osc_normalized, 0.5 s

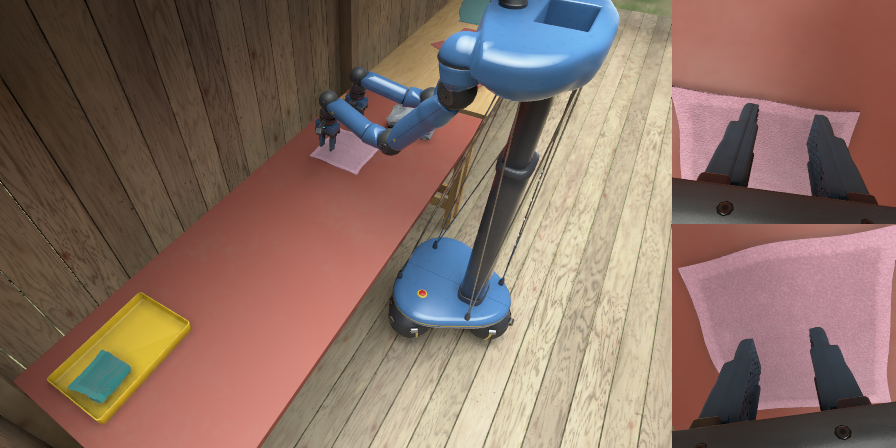R 620 -116 937, 8 0 -100, -100 3 -8, 41. L 626 109 936, 8 1 -100, 100 -3 8, 41. Base. Camera -252 1352 2055, 39 -57 -73, -84 -54 -3

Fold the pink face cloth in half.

[0.000, 0.000, 0.000, 0.000, 0.000, 0.000, 0.13, 0.000, 0.000, 0.000, 0.000, 0.000, 0.000, 0.13, 0.003, -0.365, 0.000]
